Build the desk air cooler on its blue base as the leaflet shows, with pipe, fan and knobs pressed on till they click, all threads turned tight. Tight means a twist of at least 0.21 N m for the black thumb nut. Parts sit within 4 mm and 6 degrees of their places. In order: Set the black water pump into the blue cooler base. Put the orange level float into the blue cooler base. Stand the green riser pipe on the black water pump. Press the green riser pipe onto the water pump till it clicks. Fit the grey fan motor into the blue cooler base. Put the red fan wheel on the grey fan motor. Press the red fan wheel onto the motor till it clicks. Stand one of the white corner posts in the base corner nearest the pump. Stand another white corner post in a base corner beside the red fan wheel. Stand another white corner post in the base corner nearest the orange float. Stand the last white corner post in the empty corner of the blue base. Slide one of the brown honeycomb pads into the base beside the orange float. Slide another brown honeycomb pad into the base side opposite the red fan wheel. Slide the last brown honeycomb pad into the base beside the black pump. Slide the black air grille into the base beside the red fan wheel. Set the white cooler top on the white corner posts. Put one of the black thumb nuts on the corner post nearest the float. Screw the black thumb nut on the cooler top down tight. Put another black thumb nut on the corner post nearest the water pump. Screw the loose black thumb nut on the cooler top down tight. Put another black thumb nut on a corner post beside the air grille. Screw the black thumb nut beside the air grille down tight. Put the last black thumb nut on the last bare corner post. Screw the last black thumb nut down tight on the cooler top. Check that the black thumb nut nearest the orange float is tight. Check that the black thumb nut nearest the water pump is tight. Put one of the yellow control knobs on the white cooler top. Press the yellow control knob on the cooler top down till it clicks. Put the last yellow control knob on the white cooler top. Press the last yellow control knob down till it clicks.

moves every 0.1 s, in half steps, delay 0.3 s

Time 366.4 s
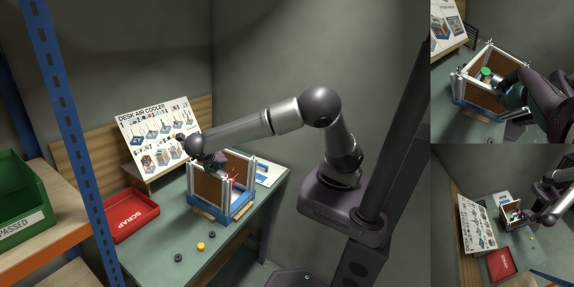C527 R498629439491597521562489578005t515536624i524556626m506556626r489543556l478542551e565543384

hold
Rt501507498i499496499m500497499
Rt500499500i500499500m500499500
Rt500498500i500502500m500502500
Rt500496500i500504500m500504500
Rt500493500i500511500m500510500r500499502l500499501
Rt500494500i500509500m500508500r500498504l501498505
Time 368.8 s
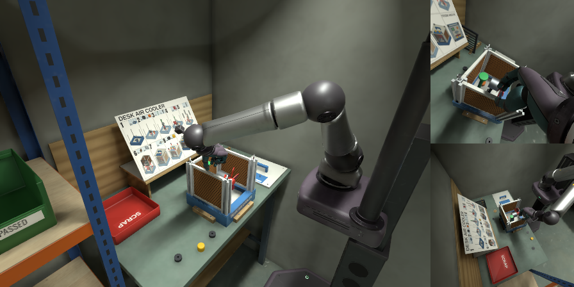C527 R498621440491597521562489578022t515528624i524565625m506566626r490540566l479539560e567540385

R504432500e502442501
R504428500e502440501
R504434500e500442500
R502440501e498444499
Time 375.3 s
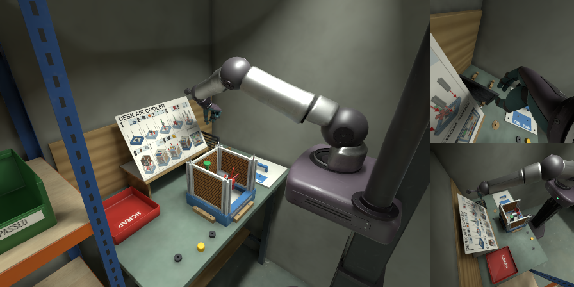C527 R494618544493598518562491578022t515528624i524565625m506566626r490540566l479539560e519534435

R503542511
hold
hold
hold
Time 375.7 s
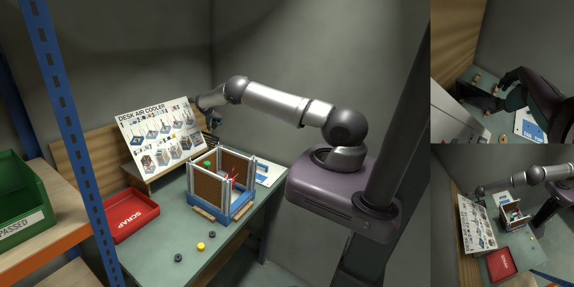C527 R496632555492598517562491578022t515528624i524565625m506566626r490540566l479539560e522550449

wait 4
R501498498
hold
hold
hold
R501520498
R501540498
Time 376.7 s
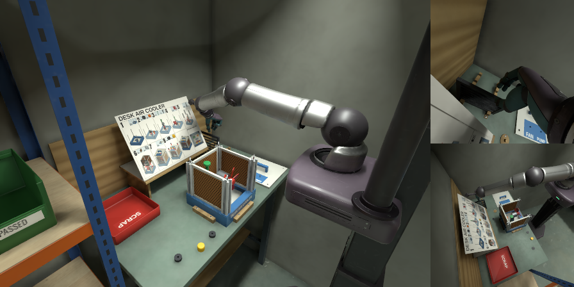C527 R496633555492598517562491578022t515528624i524565625m506566626r490540566l479539560e522552449

R501552498
R500550500
R503534499
hold
hold
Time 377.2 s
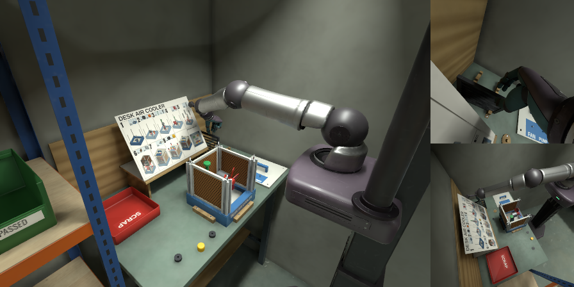C527 R495638555492598517562491578022t515528624i524565625m506566626r490540566l479539560e523555450

hold
hold
hold
Rt500505500i500496500m500494499
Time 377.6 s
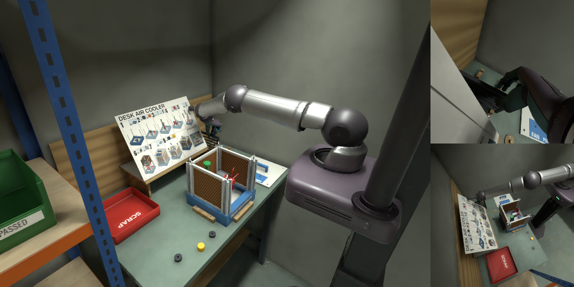C527 R495642555492598517562491578022t515528624i524565625m506566626r490540566l479539560e523558451

hold
Rt500505500i500496500m500495500
Rt500504500i500496500m500496500
Rt500504500i500496500m500496500
Rt500504500i500495500m500495500
Rt500500499i500495500m499500500
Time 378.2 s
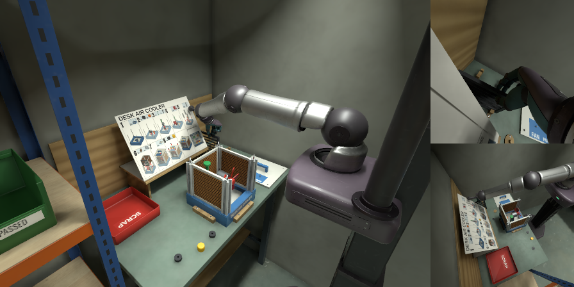C527 R495642555492598517562491578013t515533624i524561625m506560625r490540566l479539560e523558451

Rt500503499i500499500m500499499
Rt501510497i499498499m500497498r500500498l500501499
Rt502515495i499496497m500494497r500500497l501500497
R501494498t502516495i499494497m499493497l501500497
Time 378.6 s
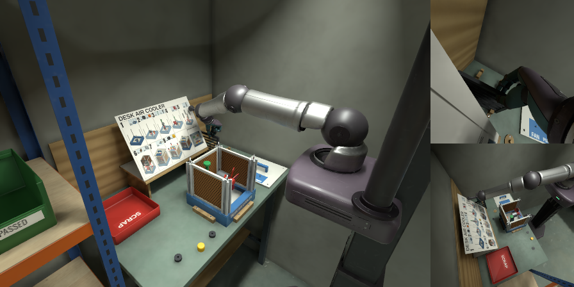C527 R495642555492598517562491578008t515534625i524557626m506557626r490540566l479539560e523558451

R501468498t501514495r500500497l501500497
R502436497r500500497l501500497
R508398484502508501500i498493498
R514374466502516501500r500500497l500500498
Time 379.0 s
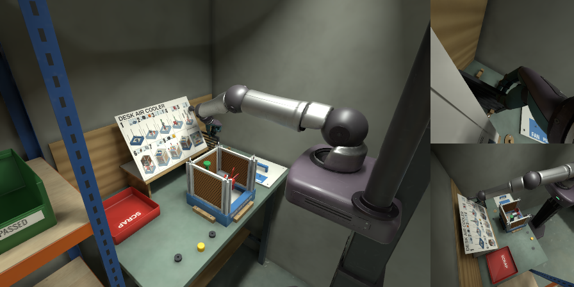C527 R495642555492598517562491578006t515537624i524558625m506557625r490540564l479539557e523558451

R526364438500532500500
R537366412500546500500t502513496r500501497l500501498
R545372392500556500500
R551380379500560500500
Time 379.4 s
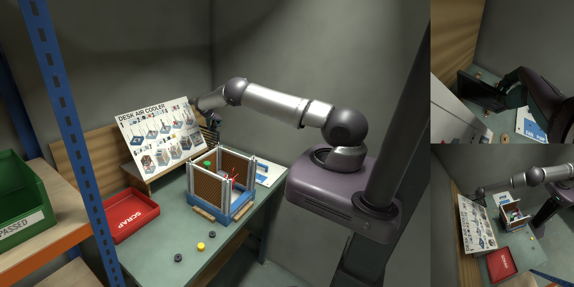C527 R496631554492598518564491576005t515537624i523558625m506557625r490540560l479539554e522549447

R552384372500562500500r500501498l500501499
R554388369500562500500
R553392366500562500500
R553396363500560500500t501514495r500501499l500501499
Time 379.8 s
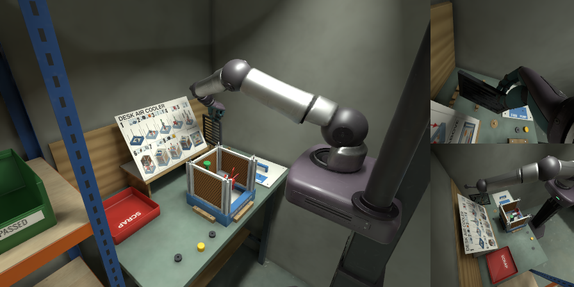C527 R501611540496598520581491558005t515537624i523557625m506557625r490541558l479540552e519534436

R550400360500560500500
R549404354500560500500
R545412349500560500500
R543420346500560500500
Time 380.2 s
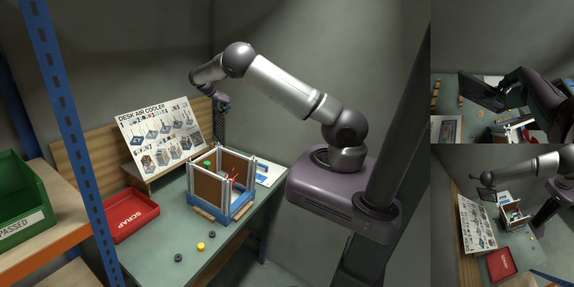C527 R509595520502598521595492530005t515537624i523557625m506557625r490542556l478541551e520521422

R537428342498560499500
R535434339498558499500
R531444334498558499500
R529452333500558500500
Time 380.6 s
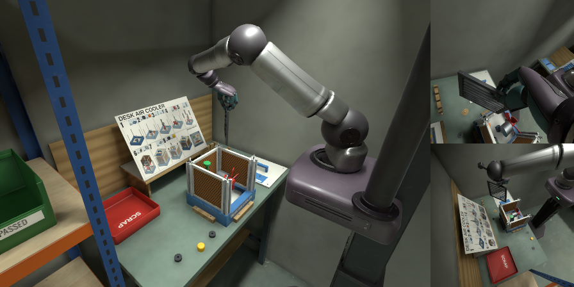C527 R516581498507598520600493500005t515537624i523557625m506557625r490542556l478542551e523511409

R527464329500558500500
R524478330500558500500
R521502335498554499500
R518526347498550499500
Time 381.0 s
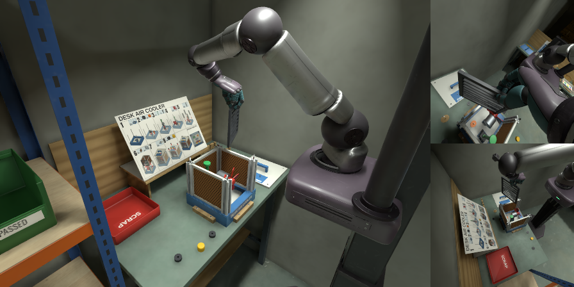C527 R520572474512598517595493471005t515537624i523557625m506557625r490542556l478542551e529502396

R513552386498538499500
R509564428
R507554465
R504534486498506499500
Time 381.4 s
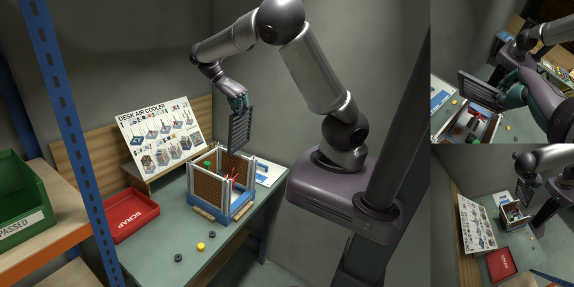C527 R523571449516598513584493446005t515537624i523557625m506557625r490542556l478542551e536497385

hold
hold
hold
Rt500513495r499501500
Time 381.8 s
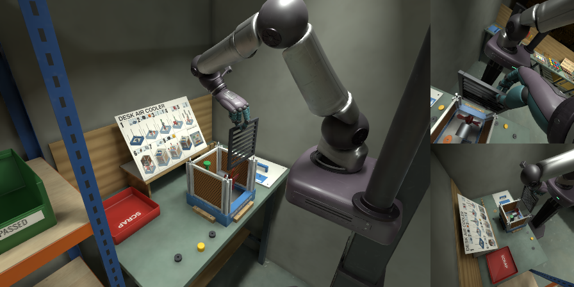C527 R524579439518598511578493437005t515537624i523557625m506557625r490542556l478542551e536499381

hold
hold
hold
R505500503
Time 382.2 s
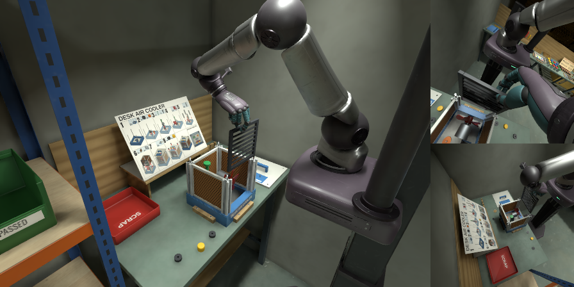C527 R524580439518598510577492437005t515537624i523557625m506557625r490543556l478542551e535499381

hold
hold
hold
R504498500
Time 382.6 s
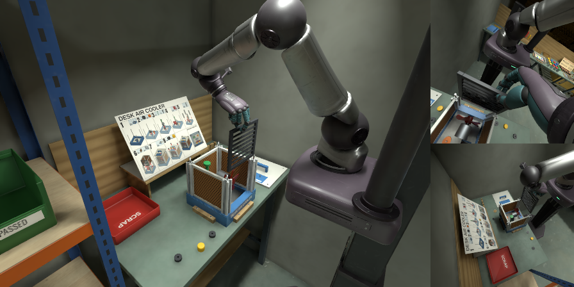C527 R524580439518598510577492437005t514537624i523557625m506557625r490543556l478542551e535499381

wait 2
R502506501502496497500
R499518502503494495500
R499532502
R500542500
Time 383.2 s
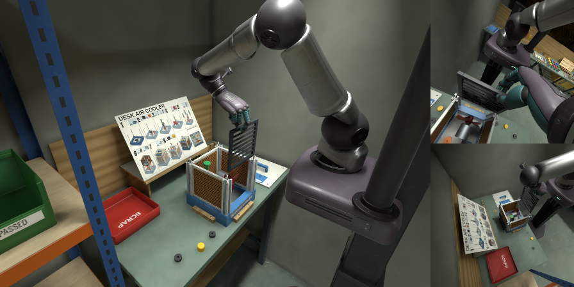C527 R524580439518598510577492437005t514537624i523557625m506557625r490543556l478542551e535499381

R503546499
R504542500
R504528500
hold
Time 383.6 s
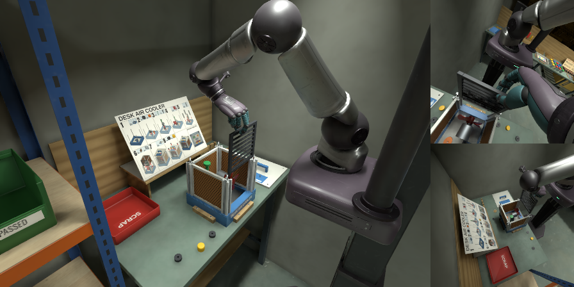C527 R524584440520597512578491439005t514537624i523557625m506557625r490543556l478542551e533502381

hold
hold
hold
R502528501
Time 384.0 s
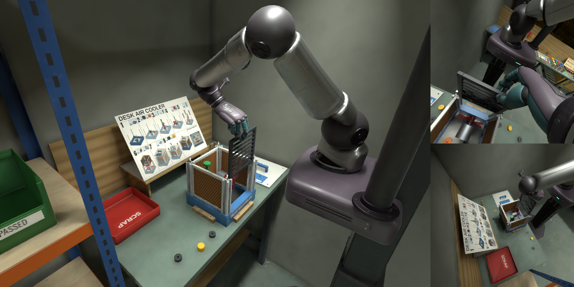C527 R524589440520597512578491439005t514537624i523557625m506557625r490543556l478542551e530504381

R503558502
R504584500
R503594502
R504596500
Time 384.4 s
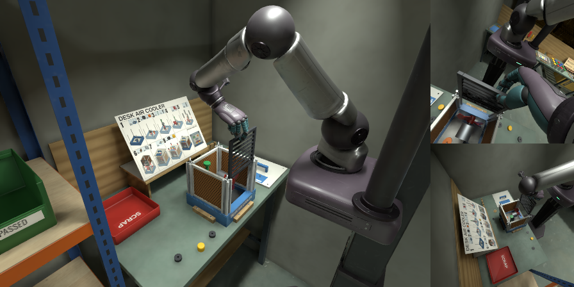C527 R524590440520597512578491439005t514537624i523557625m506557625r490543556l478542551e530504381

R504596500t501513496e457560502
R504596500e452572494
R504598500e454574495
R504598500e458572500
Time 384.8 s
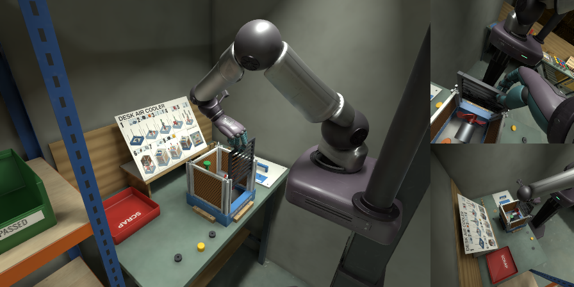C527 R524603440521597512578491439005t514537624i523557625m506557625r490543556l478542551e524511382

R504594500
R504574500
R504550500
R503532499
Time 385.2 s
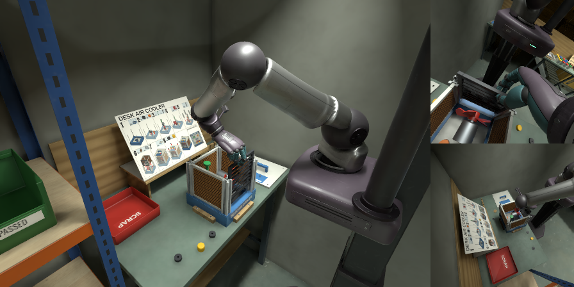C527 R524618440521597512578491439005t514537624i523557625m506557625r490543556l478542551e517521382

R503522499
hold
hold
hold
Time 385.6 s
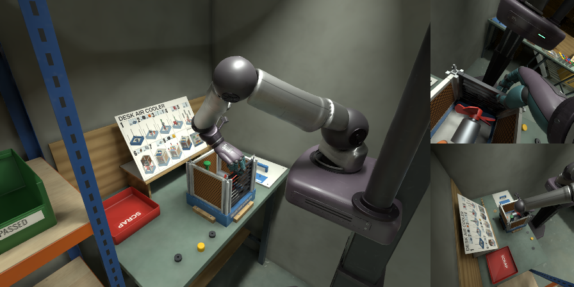C527 R524628440520597512578491439005t514537624i523557625m506557625r490543556l478542551e514528383

hold
Rt501506499i500496499m500497499
Rt499500500i500499500m500499500
Rt500498500i500502500m500502500
R503502502t500496500i500504500m500504500
Rt500490500i500511500m500511500r500499502l500499501
Rt500488500i500512500m500513500r500500504l501497503
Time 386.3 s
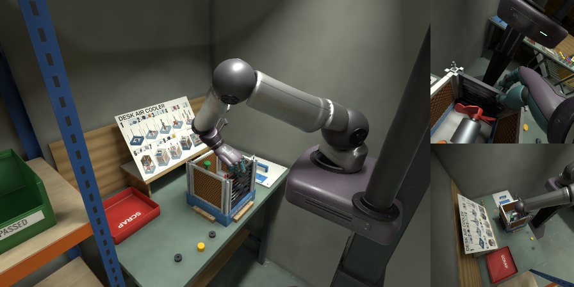C527 R524630440520597512578491439007t514536625i524557626m506557625r490543556l478542551e513529383

Rt501491500m500509500r500499504l501498505
hold
Rr501497504l500500502
Rr500498504l500501503
